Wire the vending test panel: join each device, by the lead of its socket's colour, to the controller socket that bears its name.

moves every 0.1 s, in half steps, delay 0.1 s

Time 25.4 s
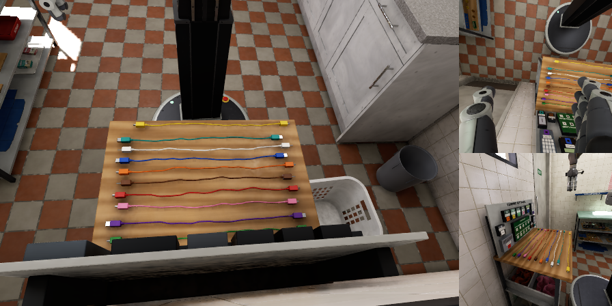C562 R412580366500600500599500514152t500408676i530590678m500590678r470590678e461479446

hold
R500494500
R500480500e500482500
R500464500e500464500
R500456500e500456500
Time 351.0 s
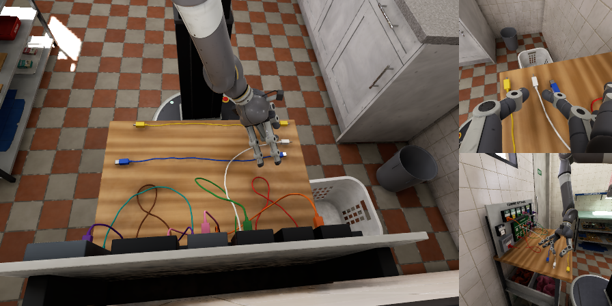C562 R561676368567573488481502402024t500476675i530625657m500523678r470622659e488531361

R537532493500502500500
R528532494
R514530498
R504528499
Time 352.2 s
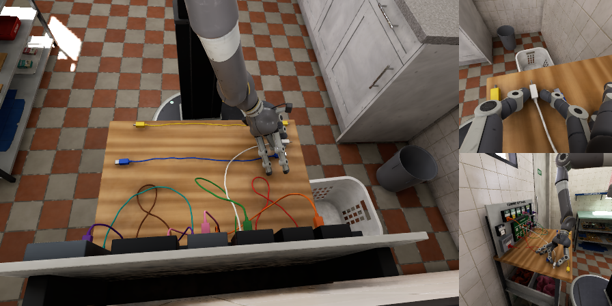C562 R569687366567573486480500402017t500477676i530625657m500518678r470623658e496543358

Rt500506500m500496501
Rt500506499m500496500
Rt500503499m500498499
R497502496t500509496i500497503m500488494r500499500
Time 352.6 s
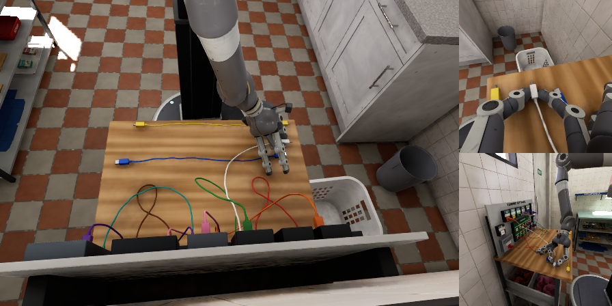C562 R569687366567573487480500402012t500479677i530625657m500515679r470623658e496543358

R497492496504502499500t500516493i500493506m500478489r500496504
R499470496504504499500t500520491i500493506m500472485r500493506
R499448494504508499500i500492506m500473487r500491507
R498432488502516498500t500513495i500492506m500480492r500491507
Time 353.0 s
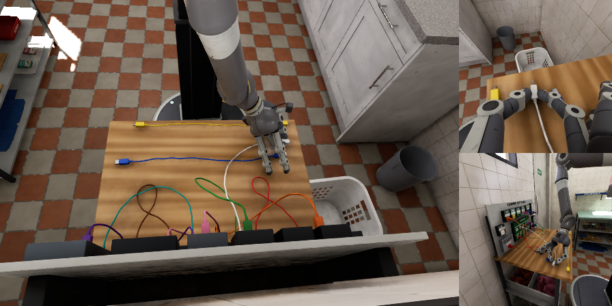C562 R569684365567573486479501402008t500481676i530619662m500513677r470619662e495540359

R500424484500522498500t500508497i500492506m500488496r500492505e504430518
R499430480500528500500t500509497i500492505m500487495r500495504e513430519
R501438480500532500500t500511496i500492505m500483493r500496502e508442517
R499450478500536500500t500513495i500492505m500480491r500494503e512456515
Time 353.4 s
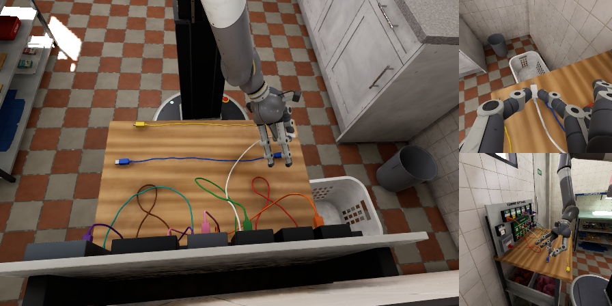C562 R568670362565573478466502406009t500481676i530612667m500513678r470609669e496524362

R495458478500536500500t500515494i500492505m500478489r500496503e520464514
R497462478500536500500t500517493i500493504m500475488r500494503
R499464476500536500500t500518492m500473486
R501464474498536500500r500499500
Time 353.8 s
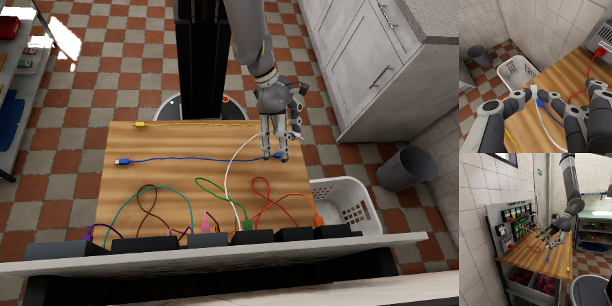C562 R568658356555573460439502421008t500481676i530601674m500513677r470604672e499515366

R500466470498538500500i500498501r500498501
R502468466500538500500t500518492r500496502
R503470463500536500500
R503472459498536500500
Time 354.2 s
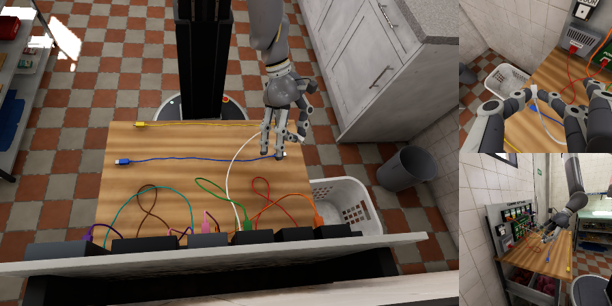C562 R567650349541573446419502442008t500481675i530598675m500513677r470600674e505508369

R504474455498536500500
R504478451500536500500
R505482447500538500500
R505486443500536502500
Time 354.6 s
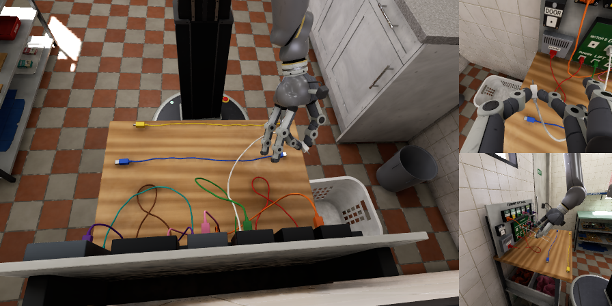C562 R568644339525573436406502466008t500481675i530598675m500513677r470597676e513503373

R506488437500534502500
R507492427500530500500
R509496418498528500500
R517496411500522500500t500516494i500499500m500476489r500498500
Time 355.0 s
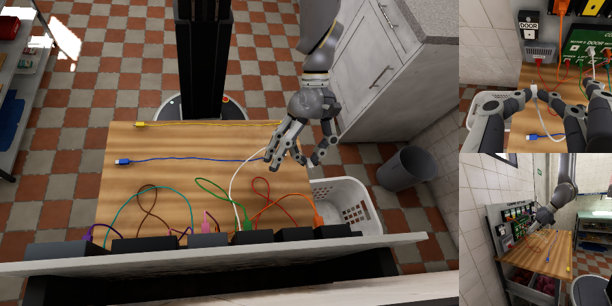C562 R569642324507573432400502492008t500481675i530598675m500513677r470597676e521502375

R529494410500518500500t500517493m500475488
R536494417500514500500t500518492i500499500m500473486r500498500
R539496426500510498500i500498501e523532489
R531502442500508498500e514534486
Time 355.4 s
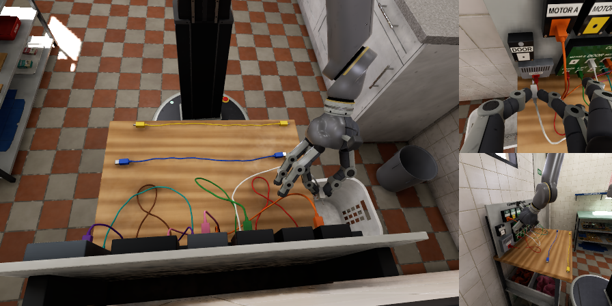C562 R574641305497573432400503507008t500481675i530597676m500513677r470595676e528507374

R520504455
R511506472
R504506485t500516493i500499500m500476488
Rt500514494m500479490r500500501
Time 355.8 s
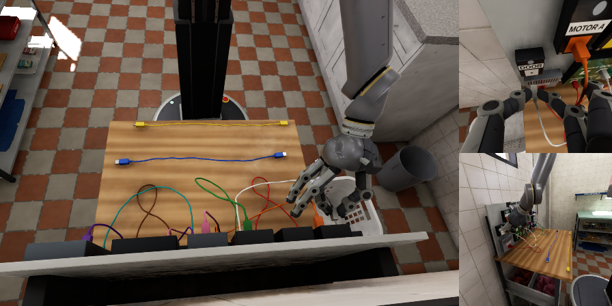C562 R579642294495574433401503511008t500481675i530595676m500513677r470594676e531513372

Rt500509497i500498501m500487495r500499501
Rt500508497i500499500m500488495
Rr500499500
R500500498498500500500
R497500490
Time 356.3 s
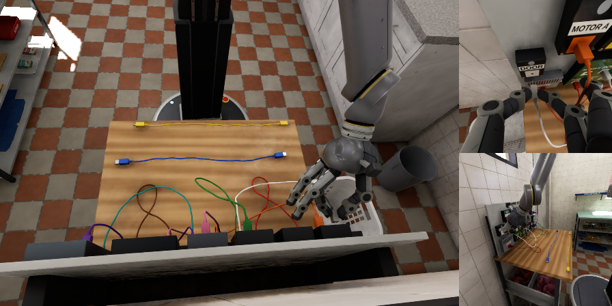C562 R579642293495573432401503510009t500481676i530593677m500513678r470593677e531513371

R496500484498498500500
R498500482
R500500486
R501500490
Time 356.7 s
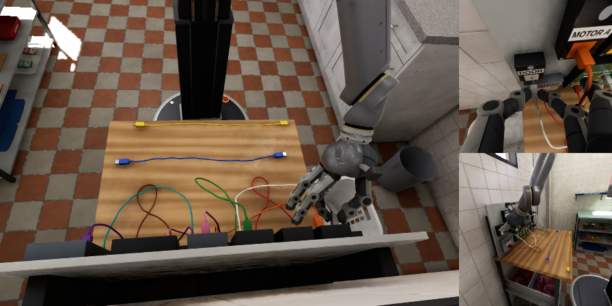C562 R579642290496572431401503510009t500481676i530593676m500513678r470593677e531514371

R501500490t500511496i500501500m500484493r500501500
R500500488t500512495m500482492
R500500486t500514494m500479490
R498500486t500516494m500476489
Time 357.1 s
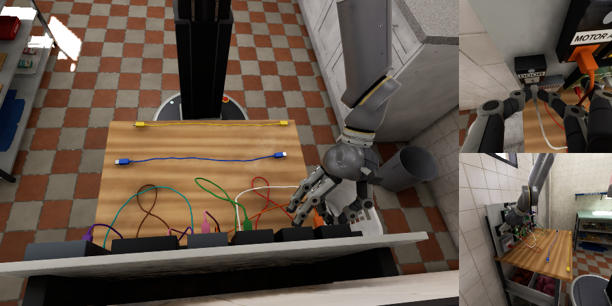C562 R579642289496573431401504510008t500481676i530595676m500513677r470594676e531515370

Rt500517493m500474487
Rt500518492m500473486
hold
hold
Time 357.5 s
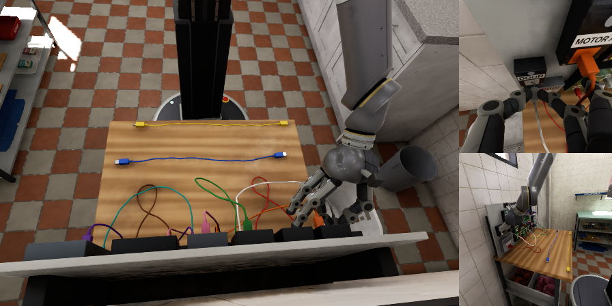C562 R579643288496572431401504510007t500482675i530595676m500513677r470595676e531515370

hold
hold
R499500496
R498498502
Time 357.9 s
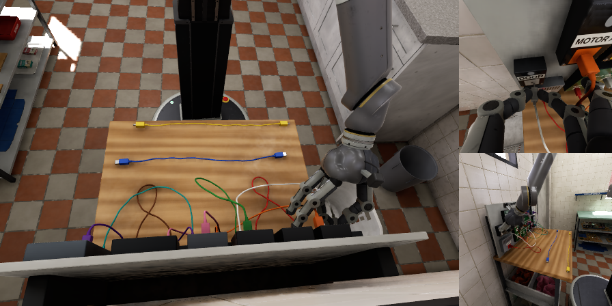C562 R579643288496573431401504510007t500482675i530595676m500513677r470595676e531515370

R499498508
R500500512
R500500512t500516494m500476489
Rt500510496i500498501m500484493r500499500
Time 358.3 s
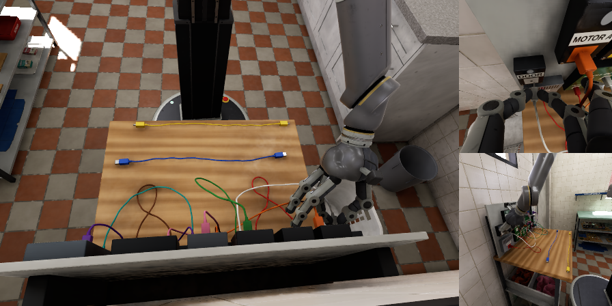C562 R579642289496572431401503510007t500482675i530595676m500513677r470595676e531515370

R501500504t500507497m500488495
Ri500499500
Rt500508497m500487495
R500500500r500501500
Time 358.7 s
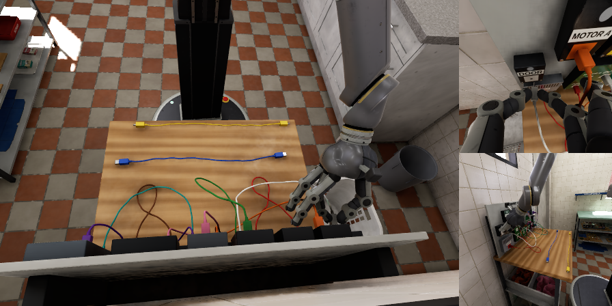C562 R579642290496572431401503510009t500481675i530593677m500513678r470593677e531514371

hold
R500502498502498500500
R501506496502494500500
R503506494502492500500
R503504490
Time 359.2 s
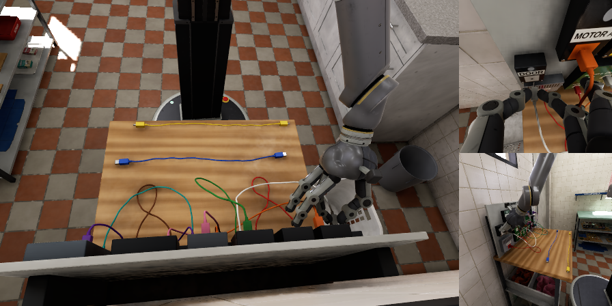C562 R579643290497573432400503508009t500481675i530594676m500513678r470595676e530515370

R502500488
R500500486t500510496i500501500m500484493
R500498486t500512496m500481492
R498498486t500514495m500479491
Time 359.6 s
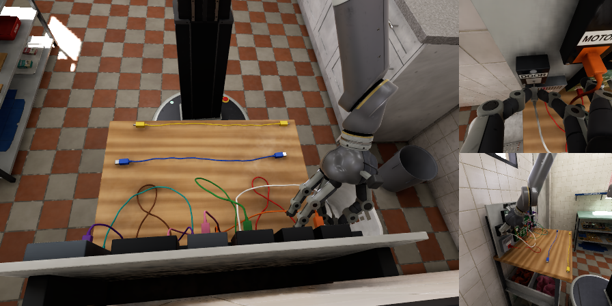C562 R580644288499573432400504506008t500481675i530594676m500513678r470595676e530516370

R498498486t500516494m500476489
Rt500517493m500474487
Rt500518492m500472486
hold
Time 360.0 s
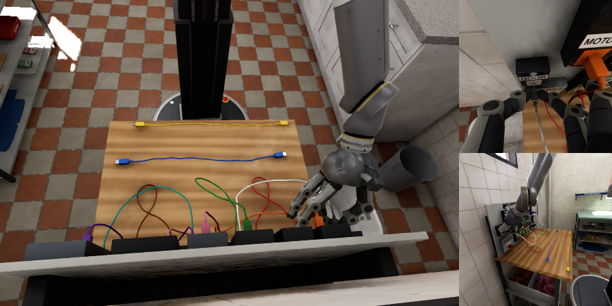C562 R580644287499573432400504506007t500482675i530596676m500513677r470595676e530516370

hold
hold
R496498488
R496500486
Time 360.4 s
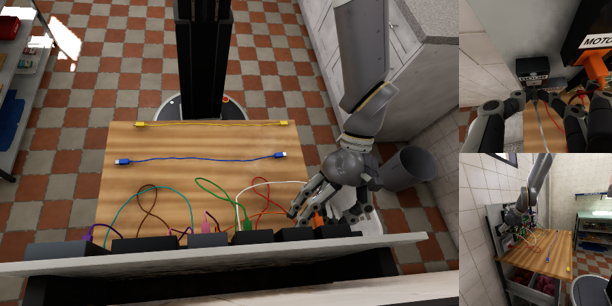C562 R580644287499573432400504506007t500482675i530596676m500513677r470595676e530516369

hold
hold
R499498490
hold
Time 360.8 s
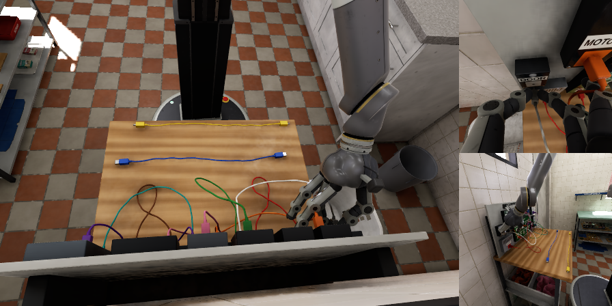C562 R579644286498573432400504506007t500483675i530596676m500513677r470595676e530517369

hold
hold
R499498490
R498498488
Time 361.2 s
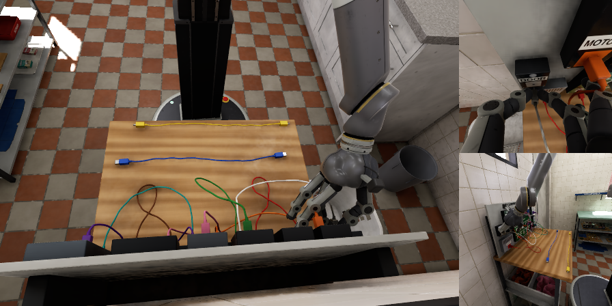C562 R579644286498573432400504507007t500483675i530596676m500513677r470595676e530517369

R498500482
R497500476
R497500480m500481490
R498498482t500513495i500498501
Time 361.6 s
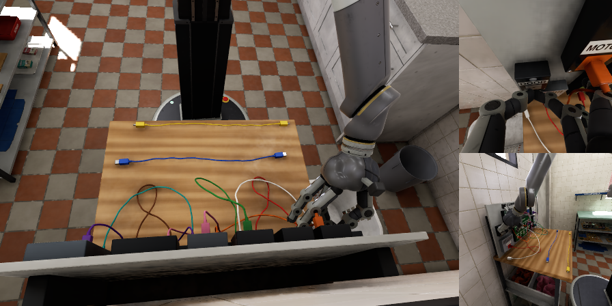C562 R580644285498573432400504507000t500487673i530597675m500505674r470595676e530517369

hold
hold
Rt500499503i500528482m500502504r500530480
hold
Rt500500503m500500503
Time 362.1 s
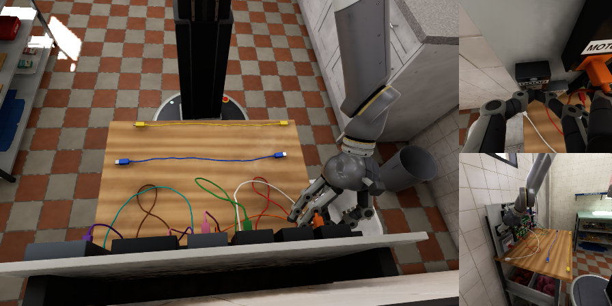C562 R580644285498573431400504507000t500488673i530602673m500506676r470599674e530518369

R493500481t500501502m500495500
Rt500501502m500493499
R499502496500500500500t500502502
Rt500502501
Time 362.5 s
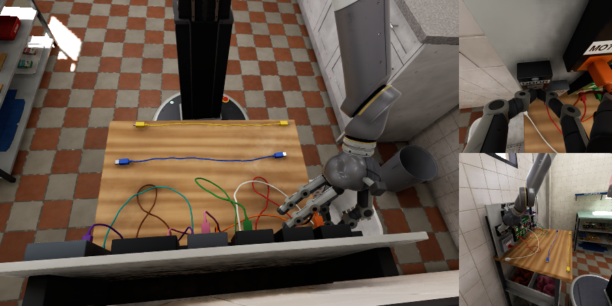C562 R580644285499573432400504506000t500491674i530624658m500510680r470624657e530518369

Rt500504500
Rt500506497i500498502m500484493r500499502
Rt500513493i500494505m500473486r500496504
Rt500519490i500493506m500465480r500493506
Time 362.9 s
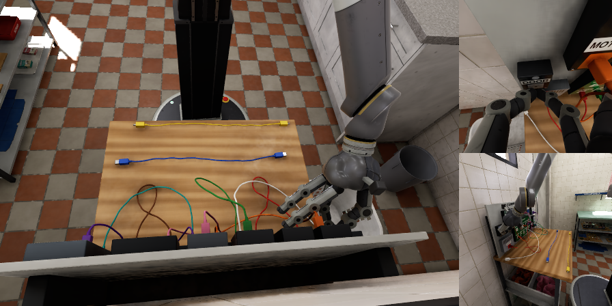C562 R581644285499573432400505507000t500491676i530625657m500510681r470624657e530518369

Ri500493506r500493506
Ri500492506r500492506
Ri500492506r500492506
Ri500493505r500493505
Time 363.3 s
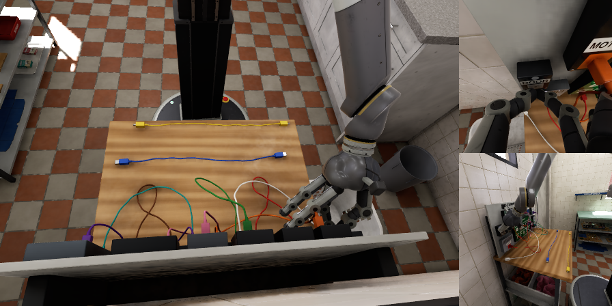C562 R580644285499573431400505507000t500492676i530618663m500508680r470617663e531518369

Rt500513493i500498502m500473485r500498502
Rt500499497i500505497m500493493r500506496
Rt500485500i500510492m500512498r500512491
Rt500482501i500507494m500517499r500509493
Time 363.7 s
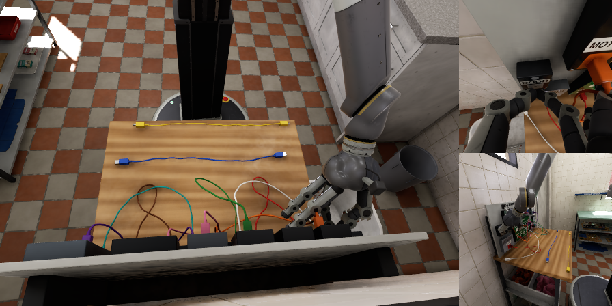C562 R580644285498573431400505507000t500491675i530616664m500508679r470614666e531518369

Ri500506494r500506495
Rt500486502i500504495r500504496
Rt500488502i500504496m500503500
Rt500488502r500502498
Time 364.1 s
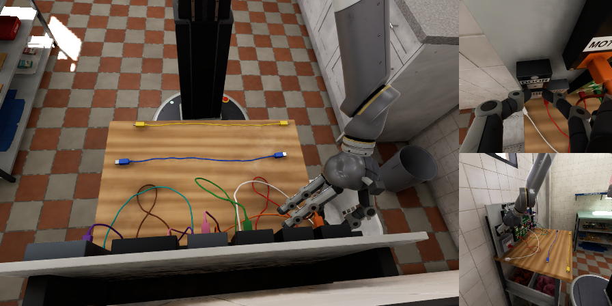C562 R580644285498573432400504507021t500480674i530623658m500524678r470623659e530518369

R501498494t500488503i500500501r500504496
Rt500488503
R500498514
R499498540t500490503r500503497
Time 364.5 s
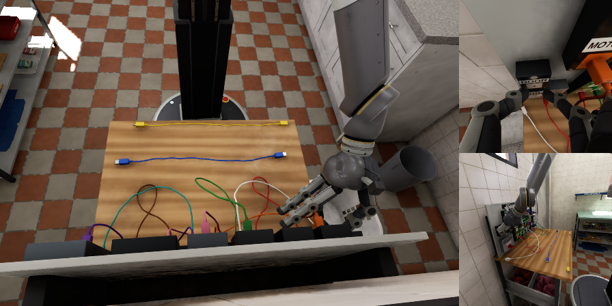C562 R580644285499573432400504506026t500475675i530626655m500524678r470622660e530517369

R498502543t500499500
R499498520t500505499
Rt500507499
Rr500503497
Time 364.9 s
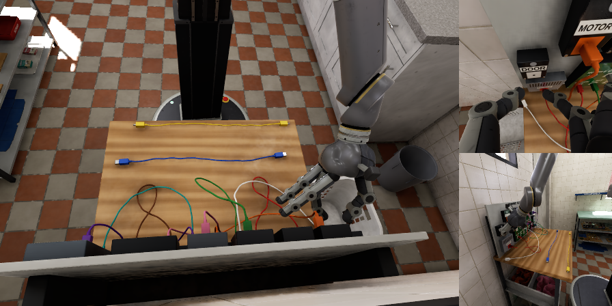C562 R580644292499573431400504506033t500468677i530625657m500524678r470621660e531514371

hold
hold
Rr500503497
R498500502
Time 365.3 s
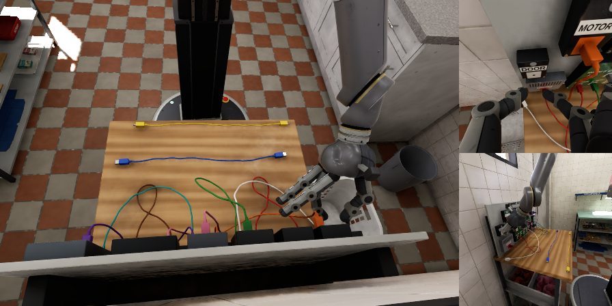C562 R580644292499573432400504506028t500473676i530625657m500524678r470620661e531514371

Rr500503497
Rr500503497
Rr500503497
Rr500503497
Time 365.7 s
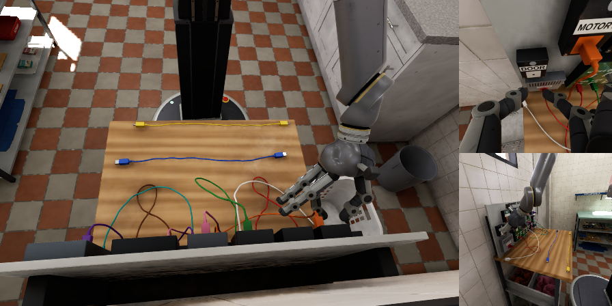C562 R580644292499573432400504506028t500473676i530625657m500524678r470617663e531514371

R500500502r500503497
R499498508r500504496
R498494518
R497492539r500506495
R493494557500502502500
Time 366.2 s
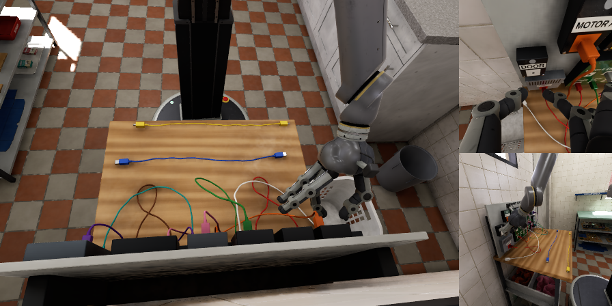C562 R579644294499573432400504506028t500473676i530625657m500524678r470615665e531513371

R493502573503506506500e514482514
R494512579505512509500t500506500m500495500r500508493
R494530577508518513500
R495546569508522517500m500495500
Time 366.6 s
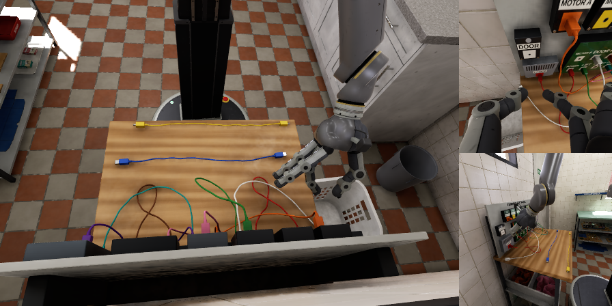C562 R578644309493574433401501511026t500474676i530625657m500524678r470619662e534509375

R499560555511526519500t500506500m500495500
R499566538513528519500t500506500m500495500e556568495
R499568522514530518500t500506500m500495500e545580490
R501566510514530516500t500506500m500495500e537586489
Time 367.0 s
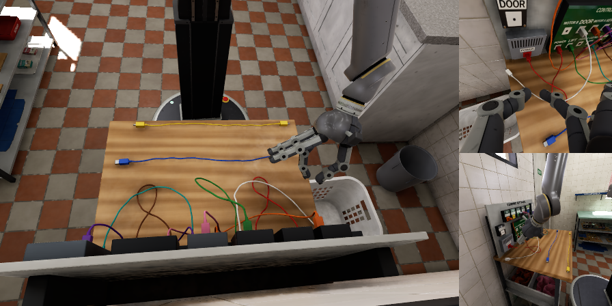C562 R577656322472577442405487529013t500481676i530625657m500517678r470622659e547519375

R502564500514530514500t500506500m500495500e531594488
R503562494514528512500t500506500m500495500
R503556490511526511500t500506500m500495500
R503544490509520507500t500501499m500498499
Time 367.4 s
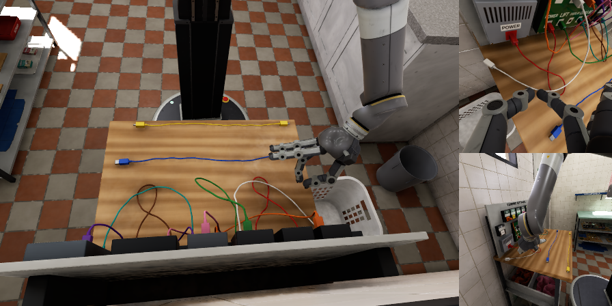C562 R577670323451577460416472547001t500487676i530625657m500512678r470623659e554539373

R501528494506512503500t500506497i500498501m500490496r500501499
R499516496502508502500t500513494i500495504m500480491r500497502
Rt500518491i500492506m500473486r500493506
R500502500500500500500t500512495i500492506m500483492r500489509
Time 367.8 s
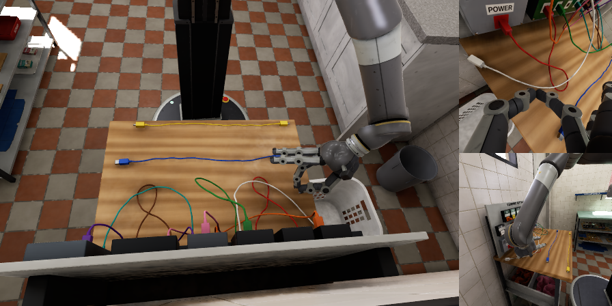C562 R577678321444577470424466555000t500490675i530622659m500508677r470621660e556552373

Rt500505498i500492506m500493497r500488508
Rt500501499i500492506m500498499r500493505
Rt500501499i500492505r500499500
Rt500501499i500492505
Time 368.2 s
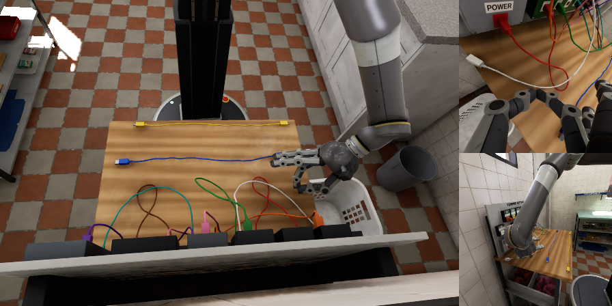C562 R577678321444577470424466555000t500490675i530613666m500509678r470608670e556552373

R500498498i500496502r500504497
Ri500500501m500497499r500501499
R500500498i500502499
Ri500502499r500499500
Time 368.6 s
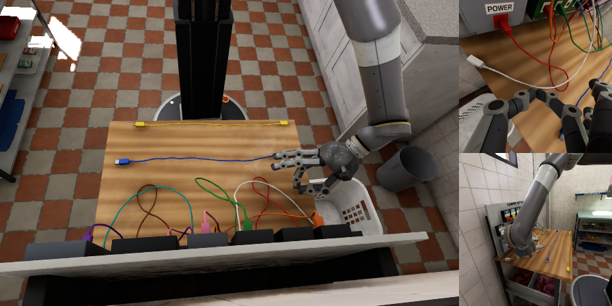C562 R577678321444577470424466555000t500489675i530607670m500509678r470610668e556552373

Ri500502499
Rr500501499
R499502496
R499506490
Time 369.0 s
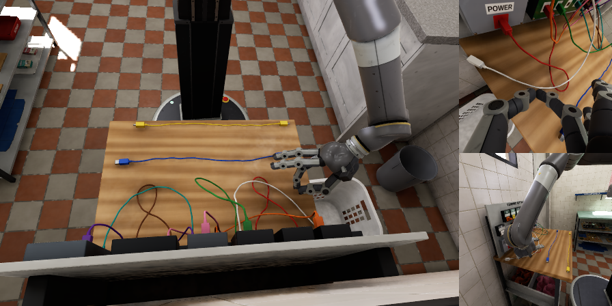C562 R577678321444577470424466555000t500489675i530611668m500509678r470610668e556552373

R495512478i500501499
R492520469
R494522467
R494524472i500499500
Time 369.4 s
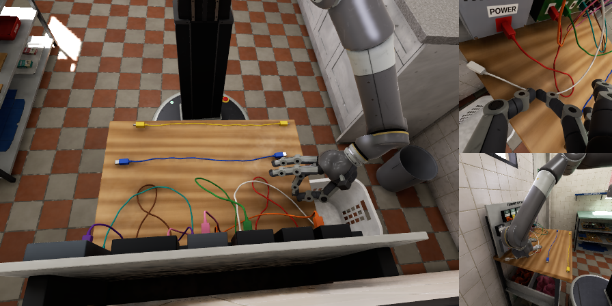C562 R576681316444577470424465555000t500489675i530611668m500509678r470610668e556557373

R498522484
R499520494
R500514498
R500510500t500503499i500501500m500496498r500501500
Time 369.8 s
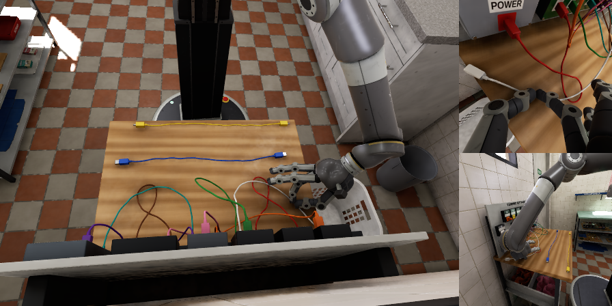C562 R575686312444577470424466555000t500490675i530610668m500509678r470610668e555564373

R499508508t500509496m500485493
R496506519t500515493i500497502m500474487r500496502
R492506533t500517492i500493504m500472485r500493504
R490506546t500517492i500492505r500492505
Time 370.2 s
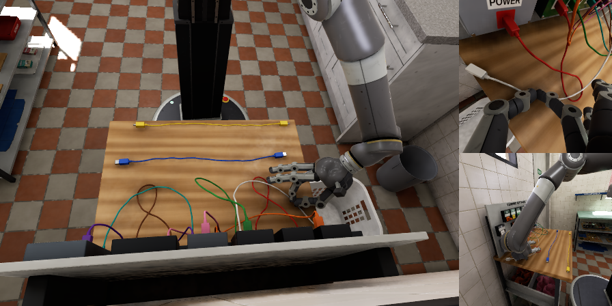C562 R575686314444577470424466555000t500491674i530609669m500508677r470608669e556563373

R491506552i500492505r500492505
R491506554t500517492i500492504m500472485r500492504
R491506554
R491506554i500496502r500496502
